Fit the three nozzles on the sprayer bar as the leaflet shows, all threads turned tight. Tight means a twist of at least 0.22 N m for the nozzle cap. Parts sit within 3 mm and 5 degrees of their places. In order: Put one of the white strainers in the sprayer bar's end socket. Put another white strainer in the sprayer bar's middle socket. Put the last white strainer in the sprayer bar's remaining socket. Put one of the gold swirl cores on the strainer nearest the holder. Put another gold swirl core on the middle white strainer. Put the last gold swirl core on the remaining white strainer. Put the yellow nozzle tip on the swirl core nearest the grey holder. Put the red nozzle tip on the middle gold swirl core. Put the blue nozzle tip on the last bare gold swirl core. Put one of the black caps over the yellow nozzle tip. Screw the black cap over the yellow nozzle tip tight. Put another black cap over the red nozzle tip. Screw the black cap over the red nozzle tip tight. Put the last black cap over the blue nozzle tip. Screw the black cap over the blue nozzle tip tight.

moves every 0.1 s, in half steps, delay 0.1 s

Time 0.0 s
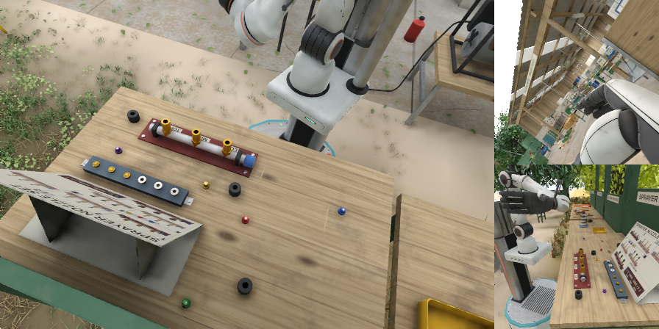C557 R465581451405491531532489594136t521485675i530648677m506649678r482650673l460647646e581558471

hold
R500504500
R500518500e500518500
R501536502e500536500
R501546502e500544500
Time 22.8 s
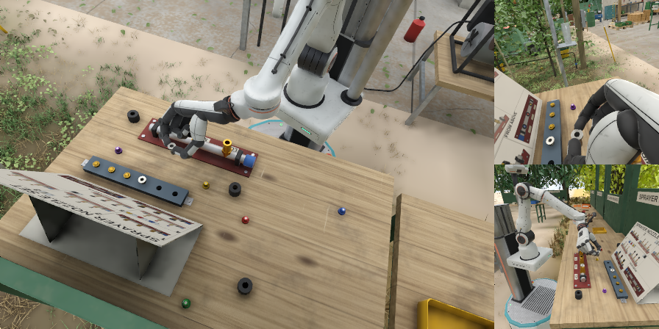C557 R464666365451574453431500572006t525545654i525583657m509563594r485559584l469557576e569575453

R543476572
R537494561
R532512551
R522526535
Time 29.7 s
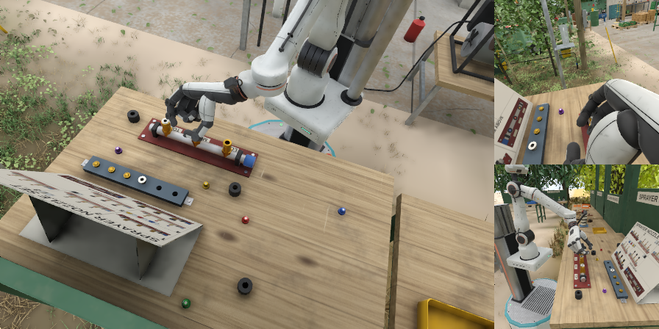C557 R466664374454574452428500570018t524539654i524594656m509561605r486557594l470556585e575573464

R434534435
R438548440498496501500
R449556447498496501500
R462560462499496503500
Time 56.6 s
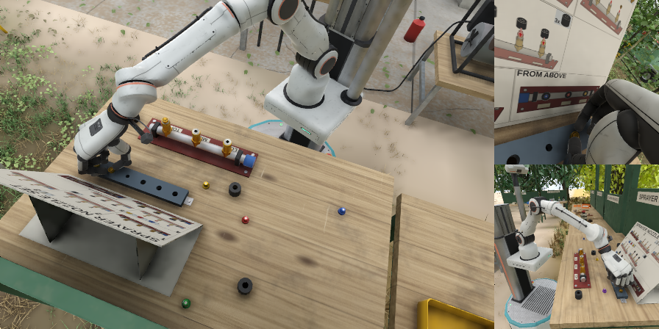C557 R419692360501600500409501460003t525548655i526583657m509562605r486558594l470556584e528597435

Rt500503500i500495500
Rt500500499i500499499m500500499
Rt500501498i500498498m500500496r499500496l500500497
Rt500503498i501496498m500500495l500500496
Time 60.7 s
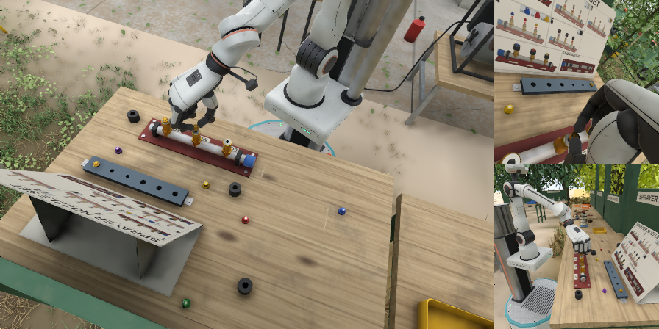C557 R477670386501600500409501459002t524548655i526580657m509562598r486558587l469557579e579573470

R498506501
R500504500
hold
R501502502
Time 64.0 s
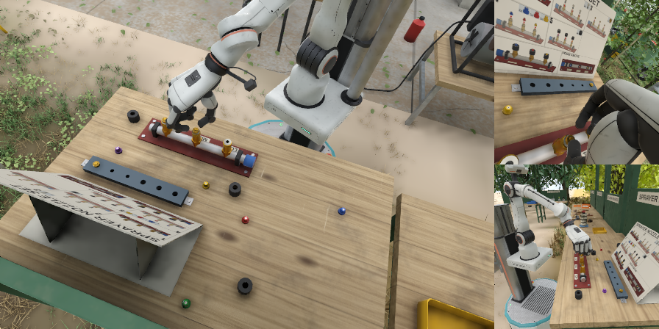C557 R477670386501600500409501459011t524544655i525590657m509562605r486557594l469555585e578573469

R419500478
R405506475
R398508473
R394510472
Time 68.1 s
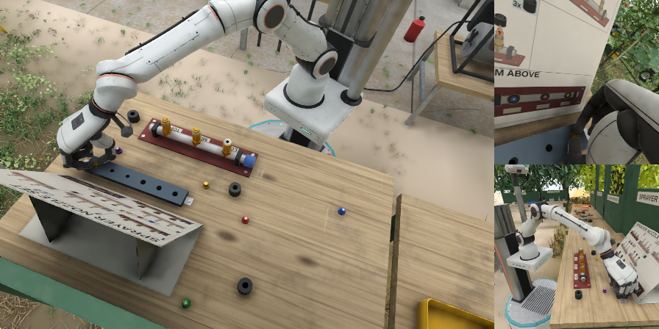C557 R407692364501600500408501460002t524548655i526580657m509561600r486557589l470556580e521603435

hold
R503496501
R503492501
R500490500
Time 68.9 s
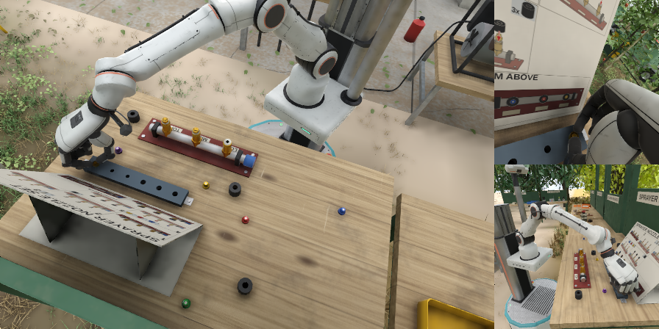C557 R407690364501600500408501460002t524548655i526580657m509562597r486558586l470557578e521603435

R537476504500496500500
R551474506500496500500
R563476511500496500500t500502499i500498499
R573476511500496500500
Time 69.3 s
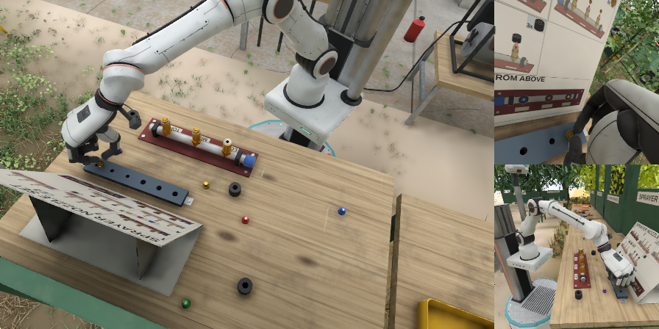C557 R412685365501600500409501458000t525551654i527578656m509562597r486558586l470557578e527596438

R566480510499496498500t500504501i500497501m499500509r500499508l501498507
R535488505i500497501
Rt500504501
Rt499504500
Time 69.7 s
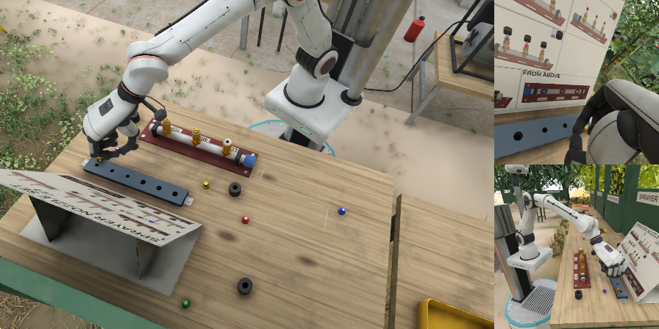C557 R426681367500600499410500456000t525554655i527575657m509562604r486557593l470555584e537588442

R503498501500500500500t499500500
Rt500502499i500497499m500500498r500500498l500501498
R503496501m500500495r500500496l500500497
Rr500500496l501500496
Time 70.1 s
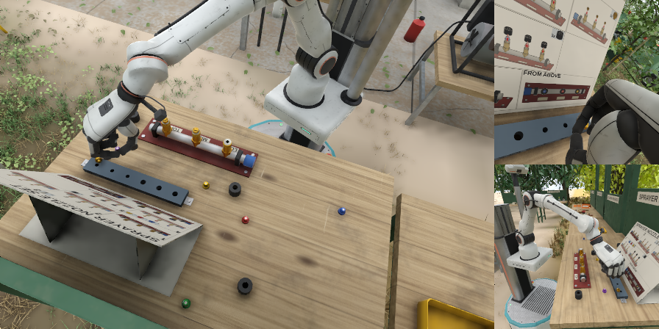C557 R426681367500600499410500456000t524556655i527575657m509562605r486557594l470555584e537588442

R501498502m500500497r500500497l501500497
R499488503t500499499i500502499m500499499l500501499
R492480503500502500500t500492501i499510500m500500502r499500502l500500502
R474480504500504500500t500487502i499515500m499500503
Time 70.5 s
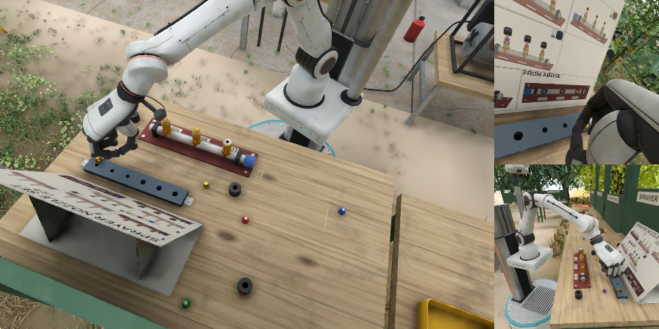C557 R426680367501600500410500456000t524556655i527574657m509562600r486557589l470556581e537588442

R453488505t500489500i499513500m499500503r500500503l500500503
R439502508500504500500i499507500m500500503r500500503l500500502
R434514509500504500500r500500502
R450520508500504500500
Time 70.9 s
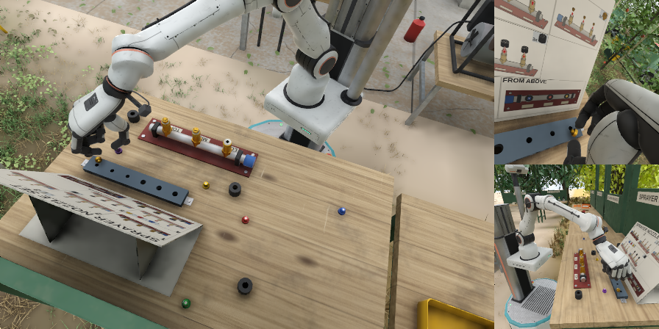C557 R417678367501600500409501458011t524543655i525590657m508562604r486557593l470555584e531593440

R474520504
R492512501
hold
hold
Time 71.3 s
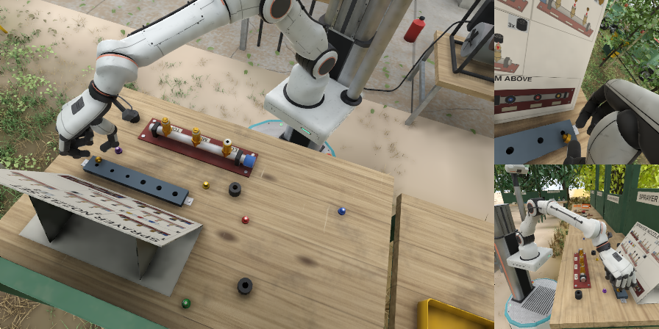C557 R409683368502600500409502460012t524543655i525590657m509562605r486557594l469555584e525598439

hold
R501494504488498496500
R499490509473498490500
R494492519463496485500
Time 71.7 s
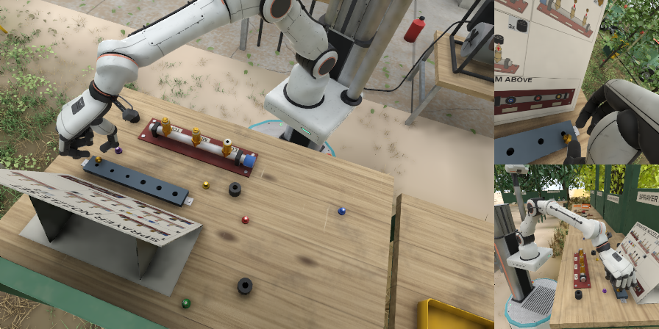C557 R409682368503600497409501459012t524543655i525590657m509562605r486557594l469555584e525598439

R493498523460496482500
R491504524458496480500
R491510524453494478500
R490518527445494474500
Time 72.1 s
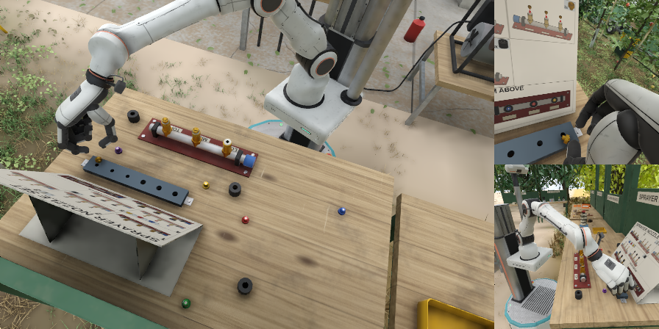C557 R409682370513596474410501457012t524543655i525590657m509562605r486557594l469555584e520599447

R492520521448494475500
R496516512458496480500
R499510503472498486500
R502504499487500494500
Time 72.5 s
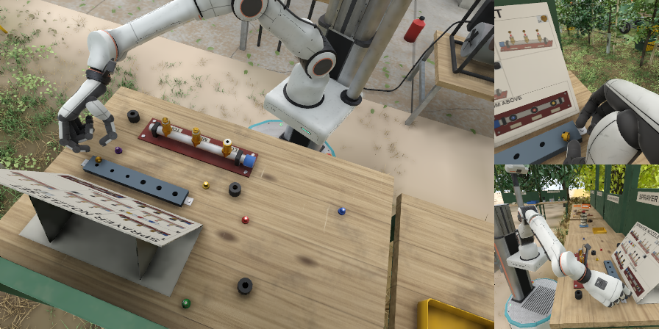C557 R407685373532575442412500452012t524543655i525590657m509562605r486557594l469555584e510607453

hold
hold
R503498501
R503500497
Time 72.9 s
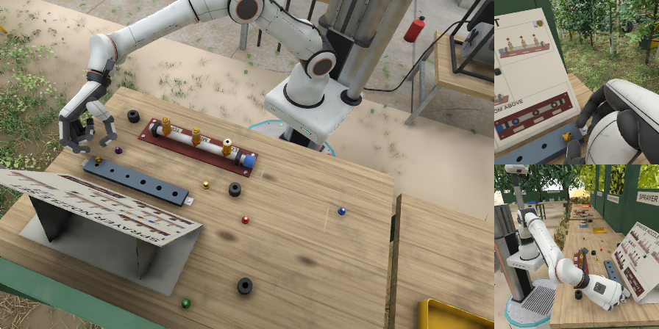C557 R407685373534570438412500452012t524543655i525590657m509562605r486557594l469555584e509609454

R504506486
R505512477499500498500
R506514473
R505512477
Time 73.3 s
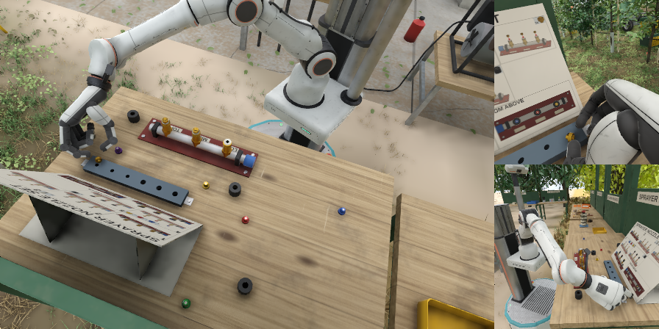C557 R408688369535570438412501452012t524543655i525590657m509562605r486557594l469555584e508610453

R506512485
R506510492
R506506494
R504502494
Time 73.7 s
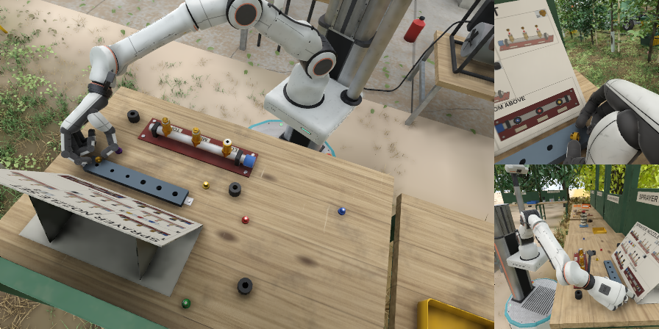C557 R409690366535570438412501452012t524543655i525590657m509562605r486557594l469555584e508612451

R504500499
hold
hold
hold
hold
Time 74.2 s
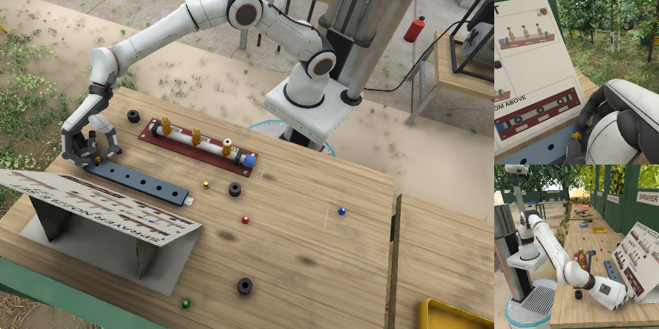C557 R409691365535570438412501452012t524543655i525590657m509562605r486557594l469555584e508612451

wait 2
R502500499
hold
R503500501
R503500501
hold
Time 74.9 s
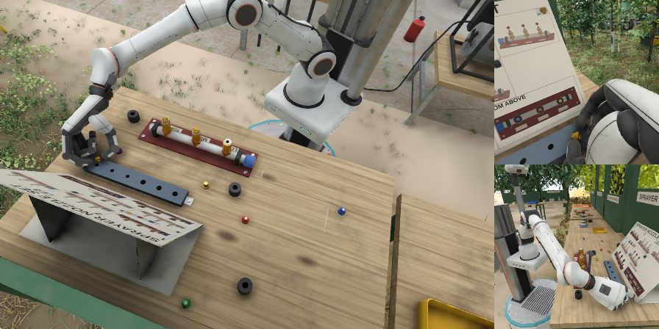C557 R409691365535570438412501452012t524543655i525590657m509562605r486557594l469555584e508612451

hold
R502500499
hold
R503500501
R503500501
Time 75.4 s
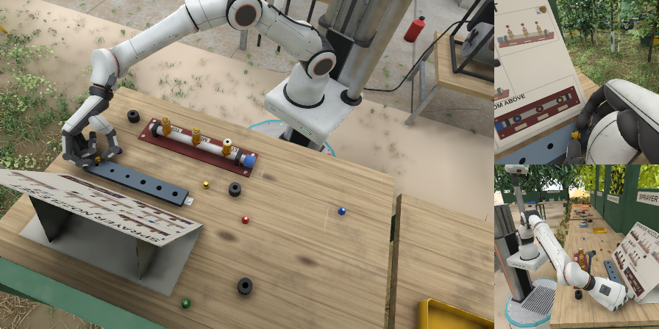C557 R409692365535570438412501452012t524543655i525590657m509562605r486557594l469555584e507612451

hold
R503502501
Ri499500500
R503498501
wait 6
Rt500503500i500497500
Rt500505500i501495500
hold
Rt500503500i501495500
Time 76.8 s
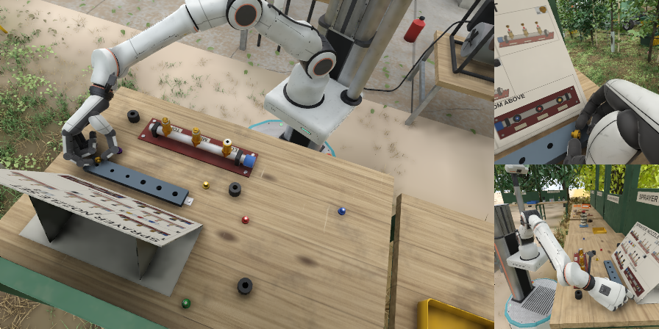C557 R409692366535570438412501452007t525546655i525587657m509562605r486557594l469555584e507612451

Rt500502500i500495500
Rt500502500i500495500
Rt500499499i500499499
Rt500501499i500498498m500500497r500501497l501501497
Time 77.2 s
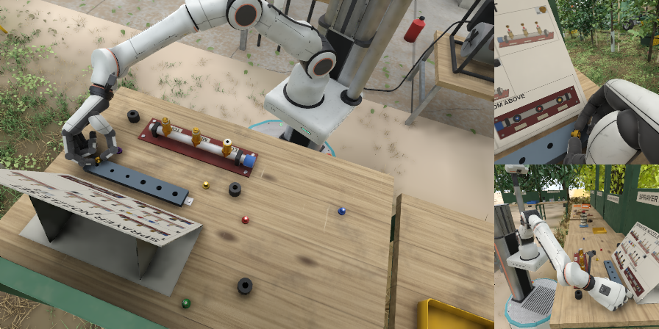C557 R409692366535570438412501452004t525548655i525583657m509562605r486557594l469555584e507612451

Rt500500499i500499499m500500495r500500496l501501496
Rt500502499i500498499r500500496
Rm500500496r500501496l500501497
Rm500500497
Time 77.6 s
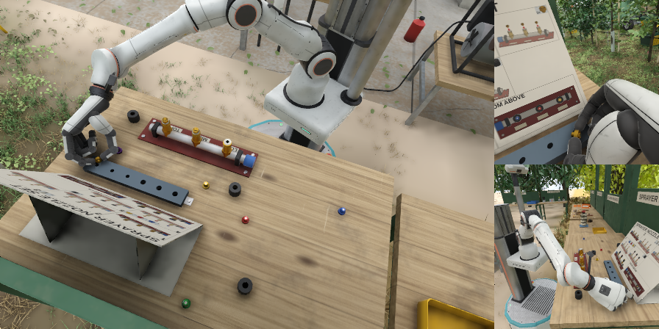C557 R409692366535570438412501452004t525547654i526583656m509562600r486557589l470556581e507612451

Rt500502500i500498500m500500497r500501497l500500498
R502496499
R502492499
R502490499
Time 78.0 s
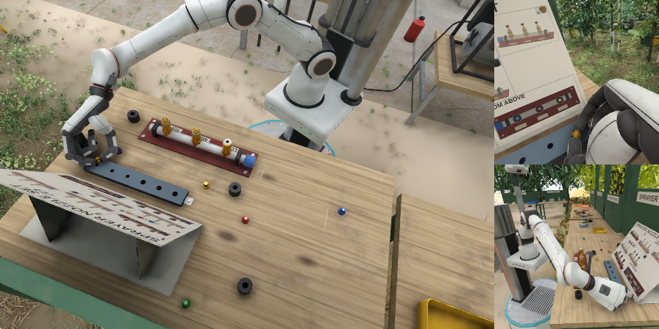C557 R409692366535570438412501452004t524547654i525583657m509562597r486558586l469557578e507612451

R503486501
R503484501
R503480501
R502480499
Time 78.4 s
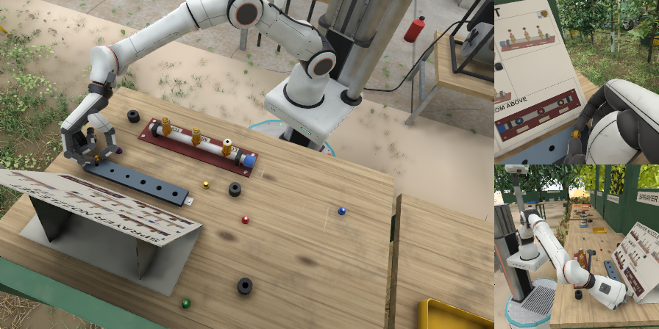C557 R409689365535570438412501452004t524547654i525583657m509562597r486558586l469557578e508611451

R502486499
hold
hold
R503490501503500503500
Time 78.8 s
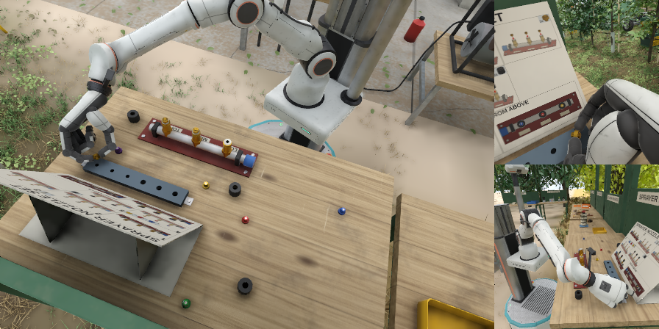C557 R409687365535570438412501452004t524547654i525583657m509562597r486558586l469557578e509610451

R504484501511498507500
R514476497526498515500
R523474499541498522500
R536474501552498529500
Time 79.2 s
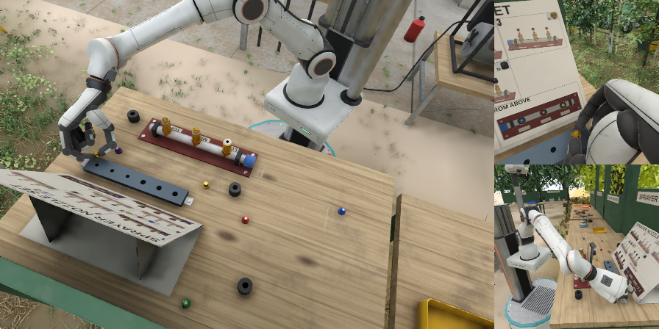C557 R410685366530580448413501451004t524547654i525583657m509562597r486558586l469557578e512607450

R544486506557496532500
R546494506554496530500
R544498506549496528500t500503499i500497499
R542502507544496525500m500501499l501501499
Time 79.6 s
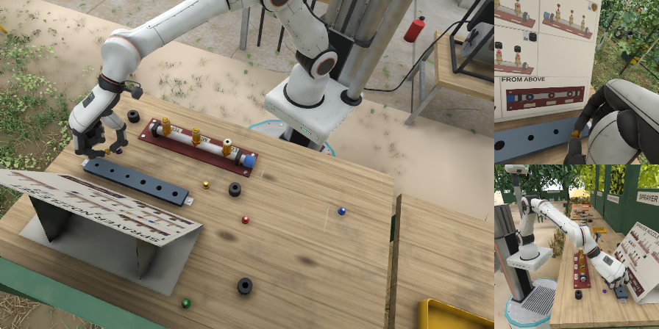C557 R418684369510598483413500450004t524547654i525583657m509562597r486558586l469557578e526594446

R540504506541496522500t501504499m500501498r500501498
R537508504539496523500i501497498l500501499
R533510504539498523500l500500499
R535512503539498523500
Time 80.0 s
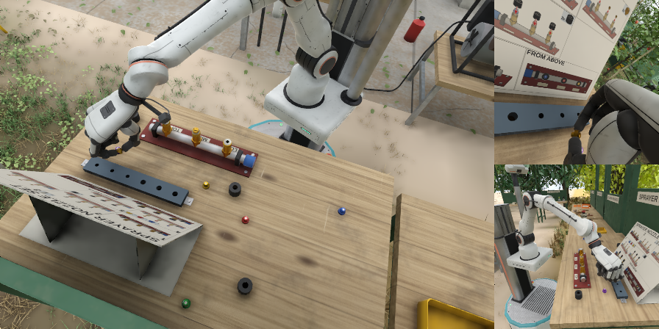C557 R425686372493599511415500448003t525548655i526583657m509563595r486559584l469558577e536589442

R532514502539498523500
R528516503541498522500
R526518502542498524500
R521524499542496526500
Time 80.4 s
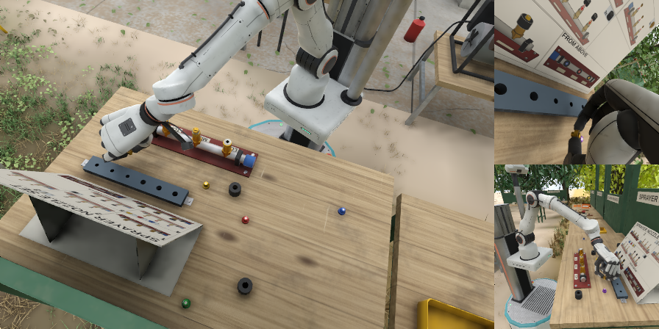C557 R430688374476589538415500447003t525548655i526583656m509563595r486559584l469558576e541588437

R515530499542496526500
R508524497532498519500
R504514499516500510500
R503508501508500504500
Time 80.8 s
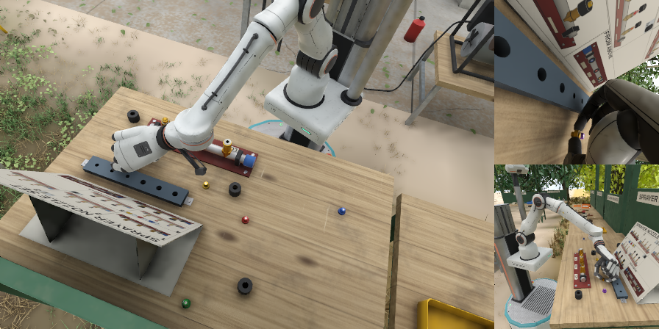C557 R431692375462572557416500445003t525548655i526583656m509563595r486559584l469558576e542592429

Rt500502499i500497499
Rr499500501
Rm500500501l501500501
Rt500503499
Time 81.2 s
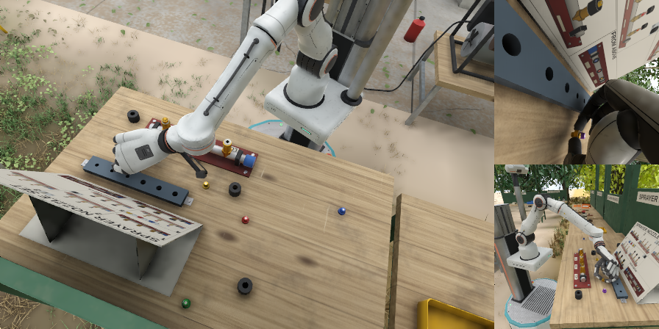C557 R431693375461571559416500445004t525548655i526582657m509563595r486559585l469558576e542593427

hold
R501498502
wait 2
R501500502
R501504502
R501506502
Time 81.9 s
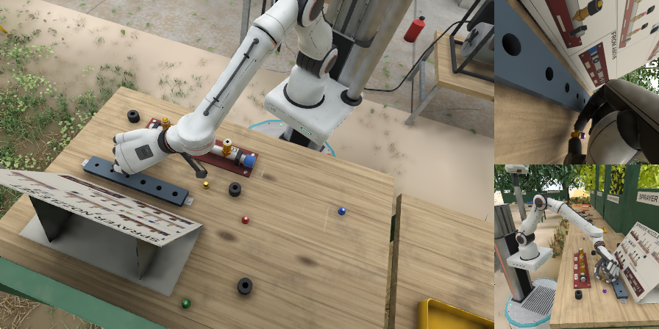C557 R431693375461571559416500445004t524548655i526582657m509563596r486559585l470558577e541593427

R501498502
hold
hold
hold
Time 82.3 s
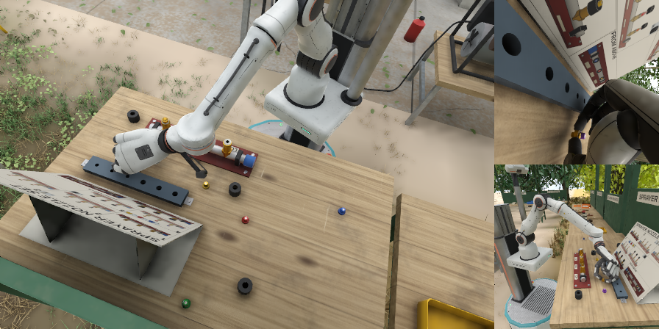C557 R431693375461571559416500445004t524548655i526582657m509563596r486559585l470558577e541593427

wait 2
Ri500498499m500500501r500500501
Rt500501500i500499500r500500501
Rt500499500i500501500m500500499r500500499l500500499
Rm500500499r500500499l500500499
Rt500498500i500502500l501500500
Rt500498500i499503500l500500501
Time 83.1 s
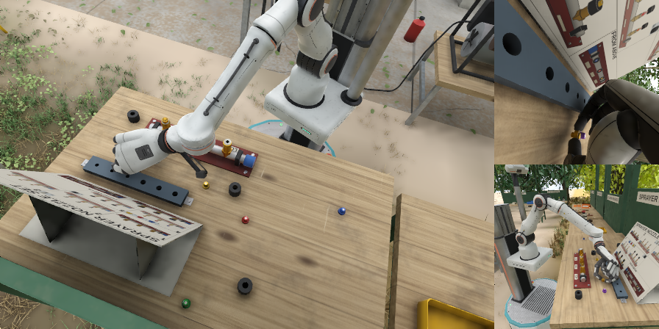C557 R431693375461571559416500445005t524546655i526583657m509563595r486559585l469558577e541593427

Rt500496500i499505500
Rt500494500i499511500m500500503r500500503l500500502
Rt500496500i498511500r500501504l501500502
Ri499511501m500500503r500501504l501500502
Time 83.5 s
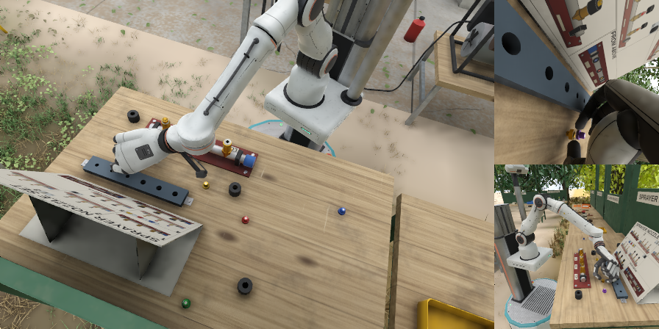C557 R431693375461571559416500445014t524541655i525589656m509562597r486559587l469557579e542593427

Rm500499507r500500503l500500502
Rr500500503l500500502
Rt500501500m500500505r500499502l500500502
Ri500501501r500499502l501500502
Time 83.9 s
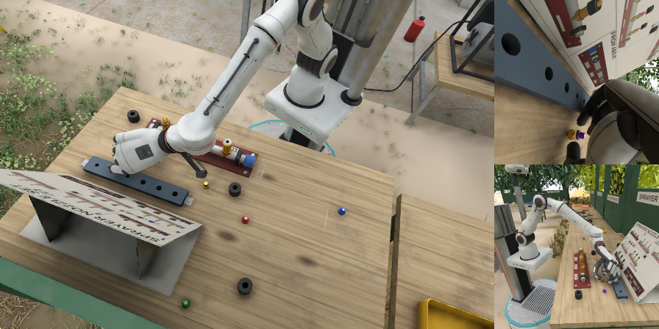C557 R431693375461571559416500445017t524540655i524596656m509561604r486559591l469557581e542593427

Ri500500501l501499502
Ri500499501r500499502
hold
Rt500499500r500499501l501499501
R501494502492502494500t500500499i500498500
R501486502480502485500t500501499i500497499m500500499r500500499l500500499
R501476502470504478500t501502499i501496498m500499495r500500496l500500496
